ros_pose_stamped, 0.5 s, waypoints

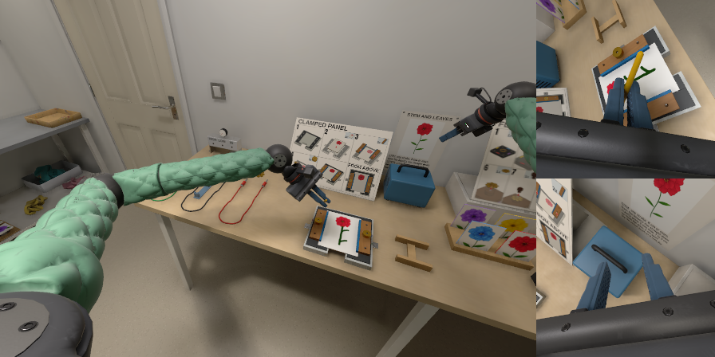R 1097 -229 308, 47 38 -80, 77 -62 16, 40. L 719 108 173, 12 -75 -65, -70 40 -59, 6. Base. Head 25 35. Camera 146 39 660, 74 35 -58, 42 -91 0
right_pose: {position: {x: 1.0974, y: -0.2287, z: 0.3081}, orientation: {x: -0.844, y: -0.430, z: -0.313, w: 0.065}}
right_gripper: {position: 0.0402}
left_pose: {position: {x: 0.7193, y: 0.1078, z: 0.1732}, orientation: {x: 0.373, y: -0.828, z: 0.404, w: 0.107}}
left_gripper: {position: 0.0063}
base: {forward: 0.0000, left: 0.0000, turn_left: 0.000}
head: {pan: 0.437, tilt: 0.612}

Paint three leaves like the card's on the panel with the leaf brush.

right_pose: {position: {x: 1.0974, y: -0.2294, z: 0.3079}, orientation: {x: -0.844, y: -0.430, z: -0.313, w: 0.065}}
left_pose: {position: {x: 0.6493, y: 0.0291, z: 0.1372}, orientation: {x: 0.277, y: -0.882, z: 0.355, w: 0.140}}
left_gripper: {position: 0.0000}
